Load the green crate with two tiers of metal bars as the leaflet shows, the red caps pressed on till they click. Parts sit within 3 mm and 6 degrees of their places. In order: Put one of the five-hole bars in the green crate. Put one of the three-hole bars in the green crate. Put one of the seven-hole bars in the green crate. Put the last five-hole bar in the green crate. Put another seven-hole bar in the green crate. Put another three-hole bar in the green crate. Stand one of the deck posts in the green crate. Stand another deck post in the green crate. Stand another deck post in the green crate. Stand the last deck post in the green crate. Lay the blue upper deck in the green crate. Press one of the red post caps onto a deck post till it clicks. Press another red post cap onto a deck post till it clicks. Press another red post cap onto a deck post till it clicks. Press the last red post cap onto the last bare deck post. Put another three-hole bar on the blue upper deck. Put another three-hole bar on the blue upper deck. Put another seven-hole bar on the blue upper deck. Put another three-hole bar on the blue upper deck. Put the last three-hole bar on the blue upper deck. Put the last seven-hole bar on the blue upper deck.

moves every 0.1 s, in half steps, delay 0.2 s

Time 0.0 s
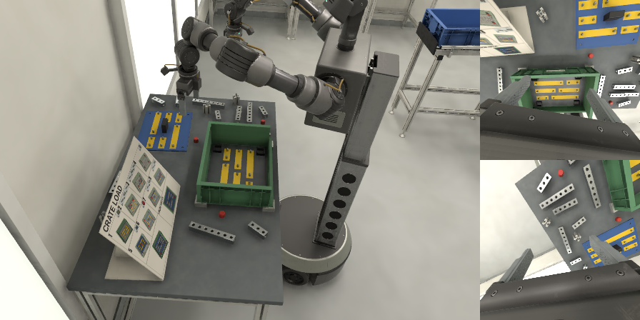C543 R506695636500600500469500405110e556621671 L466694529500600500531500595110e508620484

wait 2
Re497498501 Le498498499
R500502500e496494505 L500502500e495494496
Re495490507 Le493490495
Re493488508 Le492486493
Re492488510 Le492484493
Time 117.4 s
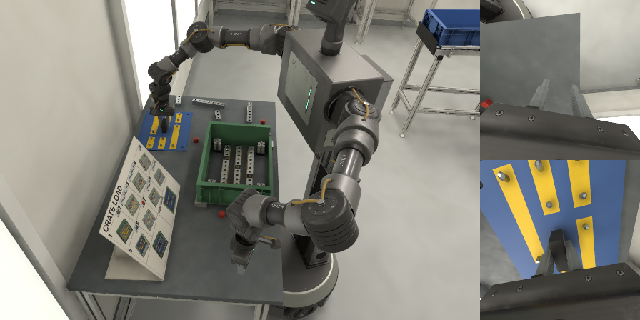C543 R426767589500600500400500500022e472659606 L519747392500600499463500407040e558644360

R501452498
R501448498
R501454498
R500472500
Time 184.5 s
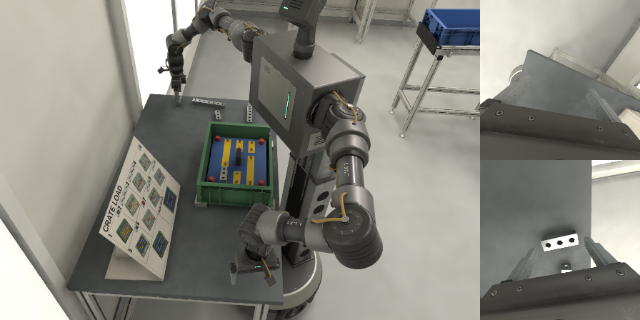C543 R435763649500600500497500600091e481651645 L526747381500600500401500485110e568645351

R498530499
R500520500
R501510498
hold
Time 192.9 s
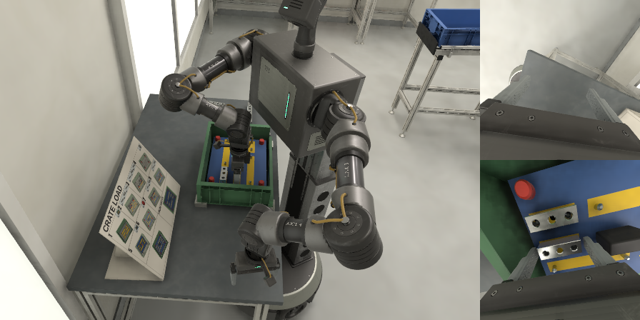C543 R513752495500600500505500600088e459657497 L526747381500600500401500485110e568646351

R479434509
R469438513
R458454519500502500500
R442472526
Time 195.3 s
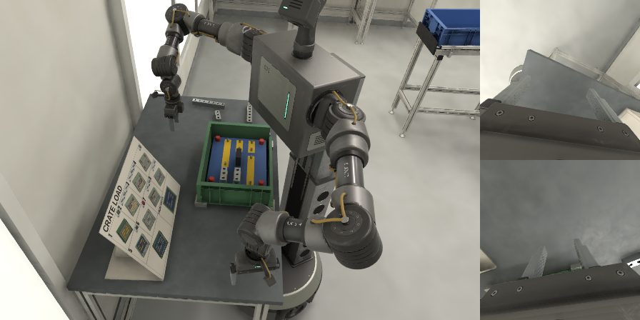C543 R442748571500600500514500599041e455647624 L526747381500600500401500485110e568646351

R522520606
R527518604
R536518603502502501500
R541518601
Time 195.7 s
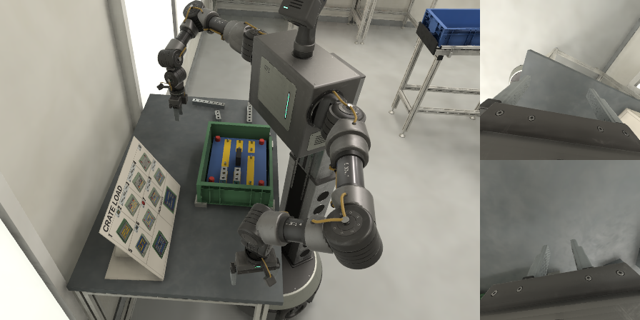C543 R446752593500600500516500599041e473649640 L526747381500600500401500485110e568646351

R546518599500504500500
R549518596
R553518593
R557518593500502500500
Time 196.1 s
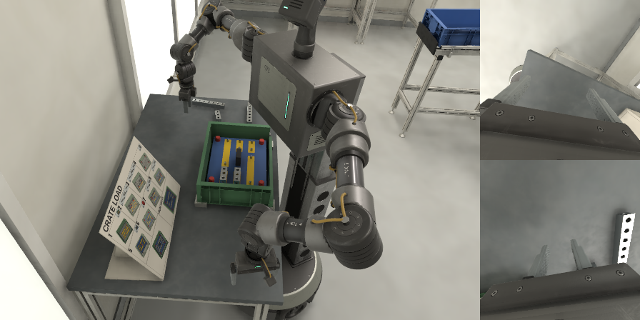C543 R455756615500600500518500598041e492650650 L526747381500600500401500485110e568646351

R559518589
R558518584e577494518
R553516571502502501500e566496514
R543512554e546496508
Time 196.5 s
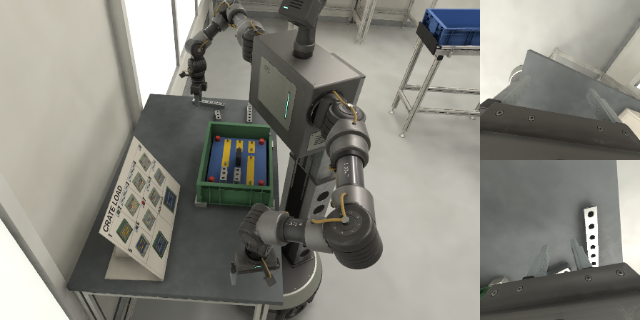C543 R467760634500600500519500598041e509648655 L526747381500600500401500485110e568646351

R529508535e531498504
R515504521e516498502
R507500509e508498501
R503500503
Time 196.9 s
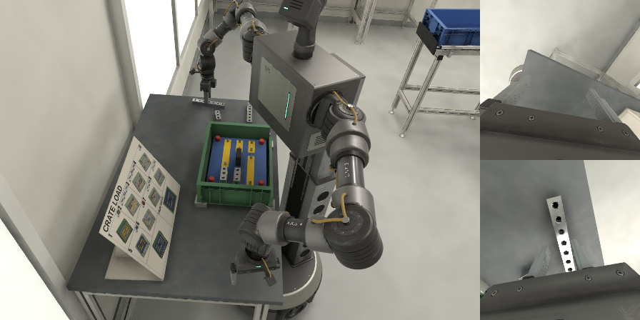C543 R475762644500600500519500598041e516648656 L526747381500600500401500485110e568646351

hold
hold
R500508500
R500516500
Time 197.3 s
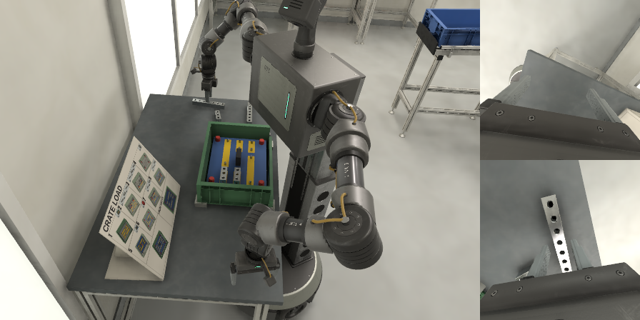C543 R476762645500600500519500598041e517647656 L526747381500600500401500485110e568646351

R498526499
R500534500
R500530500
R500520500
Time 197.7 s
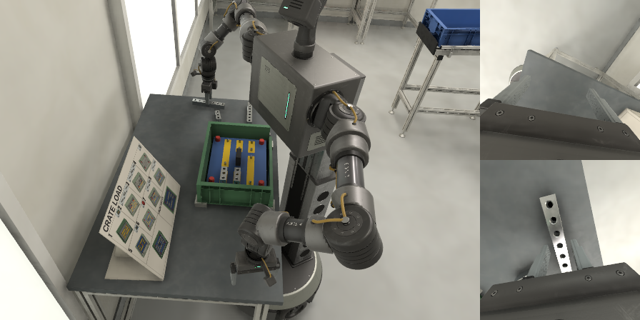C543 R476767645500600500519500598041e513649656 L526747381500600500401500485110e568646351

R500510500
hold
hold
R500498500500502500460
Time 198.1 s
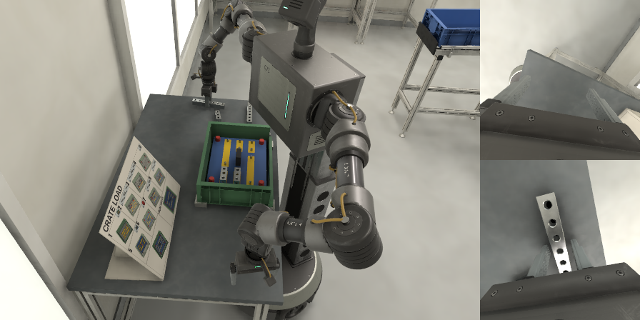C543 R476770645500600500519500598041e511650655 L526747381500600500401500485110e568646351

hold
hold
hold
hold
hold
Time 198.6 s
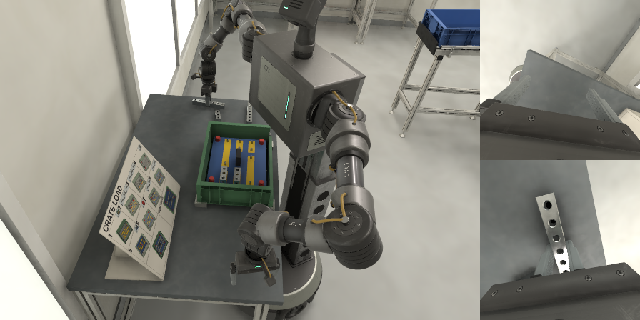C543 R476770645500600500520500598025e511650655 L526747381500600500401500485110e568646351

hold
R500492500
R500482500
R503466499
R503454499e535488505
R502458501
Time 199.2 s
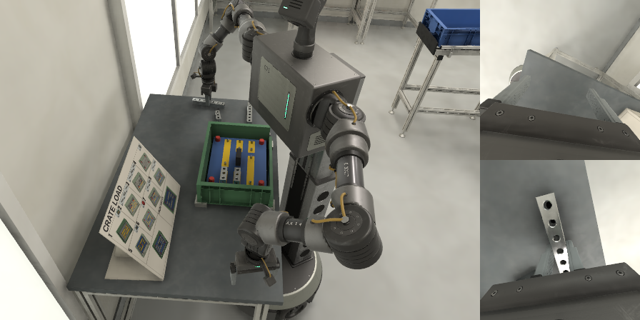C543 R476768645500600500520500598025e513649656 L526747381500600500401500485110e568646351

R500470500
R500486500
hold
hold
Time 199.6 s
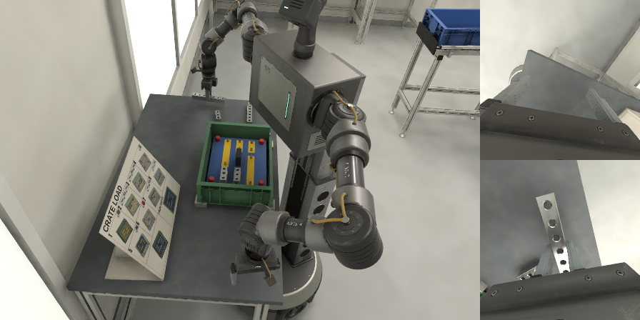C543 R476760645500600500520500598025e518647656 L526747381500600500401500485110e568646351

hold
R497494490
R494488478500504500500
R486480460500508500500
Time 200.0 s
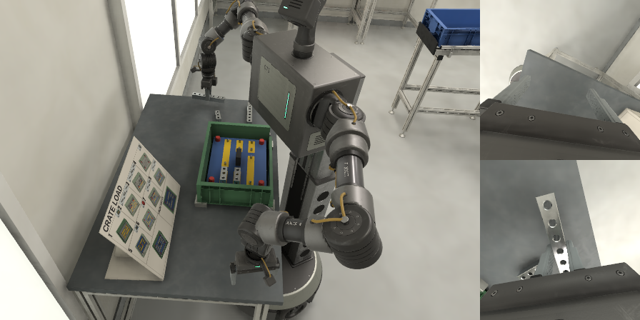C543 R476760645500600500520500598025e518647656 L526747381500600500401500485110e568646351

R480474444498512499500
R475466425500516500500
R472460411500520500500
R471456402500520500500e445506491
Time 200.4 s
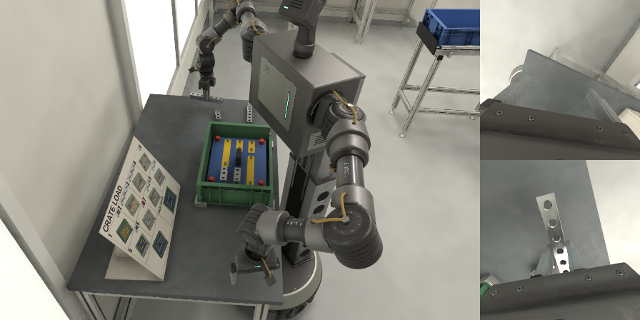C543 R472756635500600500527500596025e513646656 L526747381500600500401500485110e568646351

R472456400498520499500e436512482
R471456397498522499500
R472456398500522500500
R475456397500522500500
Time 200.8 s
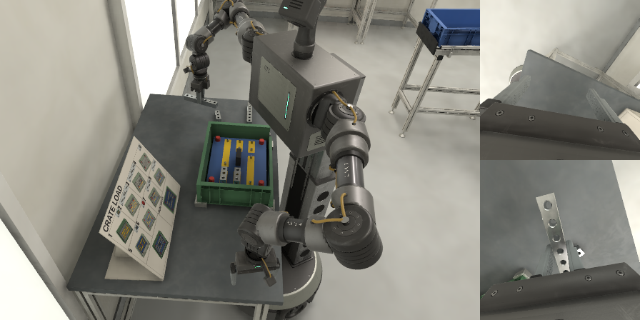C543 R466747615500600500541500591025e500648653 L526747381500600500401500485110e568646351

R478456396500522500500
R478460394500524500500
R479468392499524497500
R480480390499524497500
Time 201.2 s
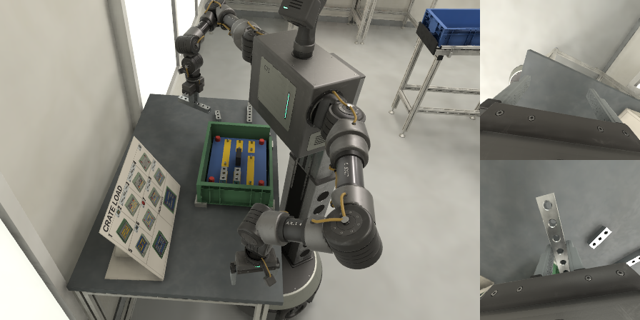C543 R461739596499600500554500584025e485648647 L526747381500600500401500485110e568646351

R483488389500524500500e385488401
R486494386500524500500
R486494386500524500500
R490496386500524500500e411452369 Le501500498
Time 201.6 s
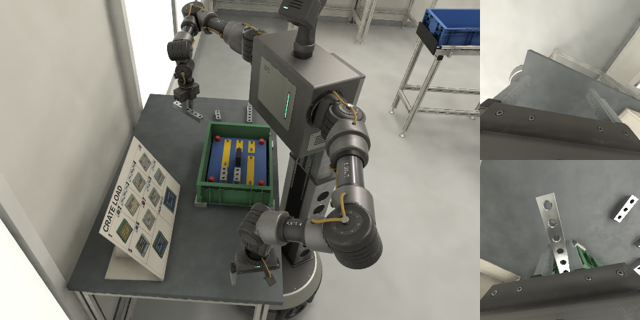C543 R457734573500600500567500574025e460648630 L526747381500600500401500485110e568645351

R490494386500524500500e423444361
R489492390499524502500e444468373
R495494386498524499500e457490379
R497494386498524499500e467492381
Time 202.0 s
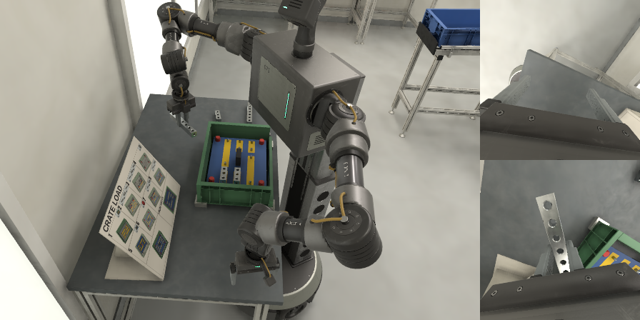C543 R453733546500600501581500559025e438640596 L526747381500600500401500485110e568645351

R498496389500524500500e475494382
R500496390500522500500e485496384
R501496392500522500500e492498393
R502496406497520501500e499496407
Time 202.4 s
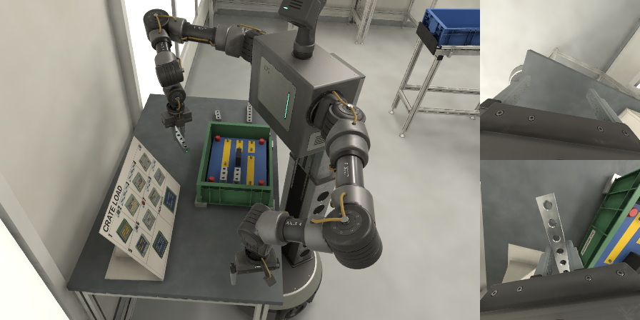C543 R452733523500600500590500544025e432639570 L526747381500600500401500485110e568645351

R504496426497516501500 Le503504499
R501496449499510502500
R501498470500506500500
R500494485
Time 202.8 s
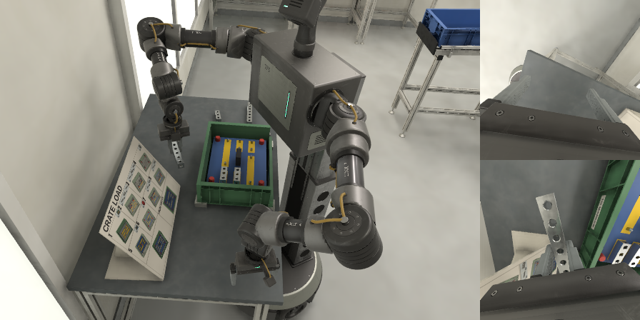C543 R453733504500600500595500532025e432639554 L526747381500600500401500485110e568646351

hold
hold
R501498503
hold
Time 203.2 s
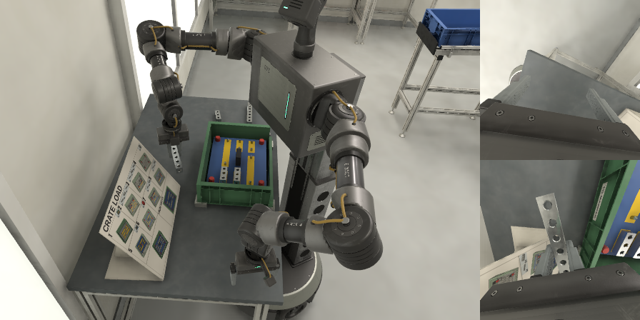C543 R453732501500600500595500530025e432639552 L526747381500600500401500485110e568646351

B494500496
B484500489
B472500480
B461501473
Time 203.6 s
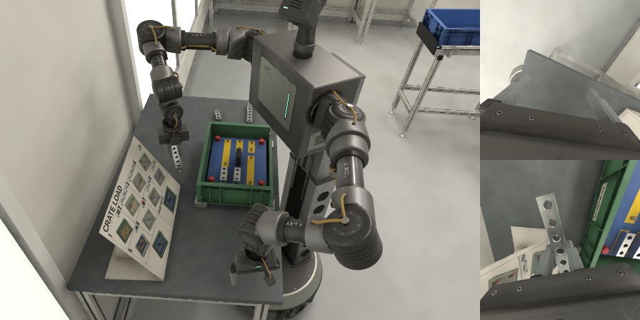C543 R453733502500600500596500529025e436639555 L526748381500600500401500486110e569646353

R508494507 L506494507 B451502466
R506496507 B444502462
B439502459
B436503457
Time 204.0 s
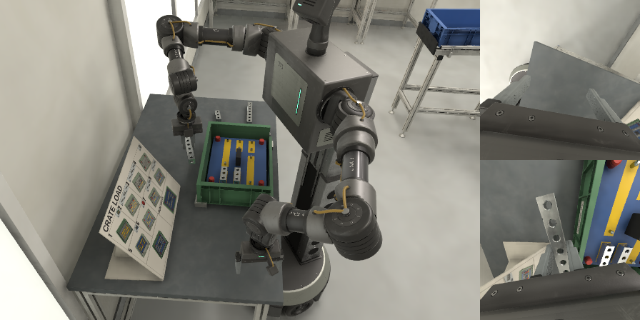C543 R470732520500600500598500521025e459639576 L531747394500600500400500494110e572646362

B434503455
B435503458
B438502460
B443502462
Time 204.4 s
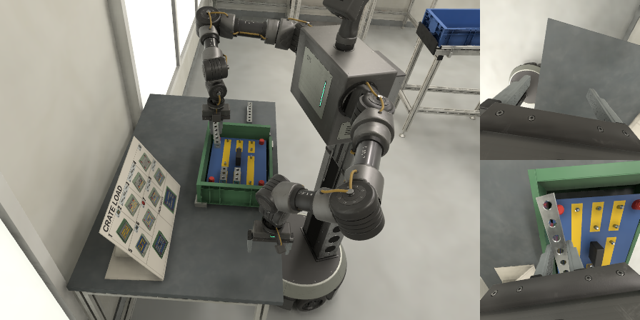C543 R498732544500600500600500508025e494639601 L542747410500600500400500507110e578646373

B451502467
B459501473
B471501482
B481501488
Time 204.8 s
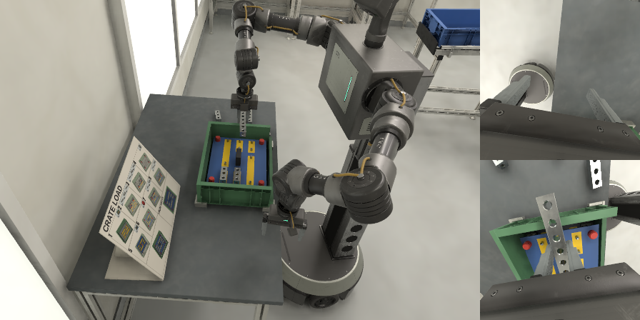C543 R522732560500600500600500498025e519639615 L552747422500600500402500517110e582646380

R495500496 L497502497
R494500498
hold
hold
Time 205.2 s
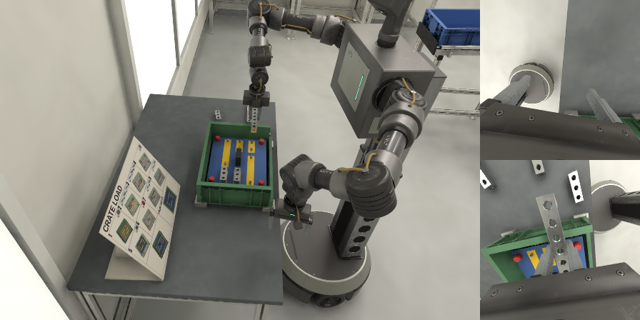C543 R532732564500600500600500494025e530639619 L557747426500600500402500521110e586646383

hold
hold
hold
hold
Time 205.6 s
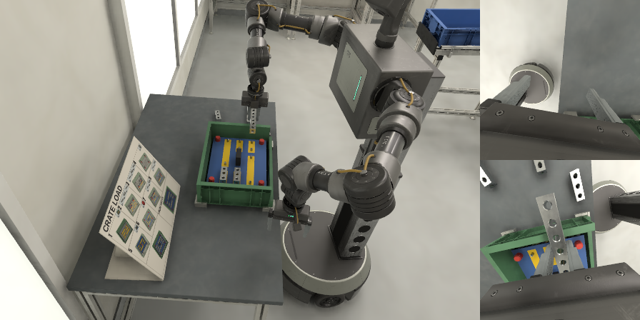C543 R531732564500600500600500494025e530639620 L557747426500600500402500521110e586646383

B500500500
R494498493
R487498484
R472498467
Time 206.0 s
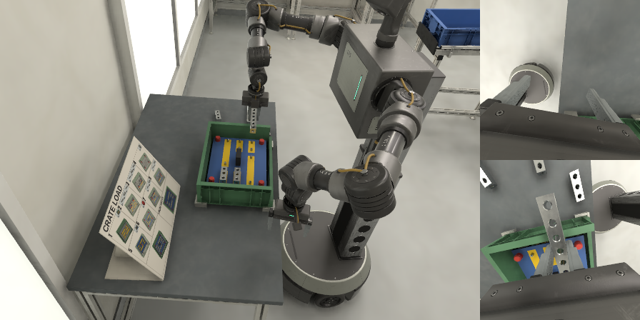C543 R531732564500600500600500494025e530639619 L556747426500600500402500521110e586646383

R457500452
R442500435
R433502425
R431504420
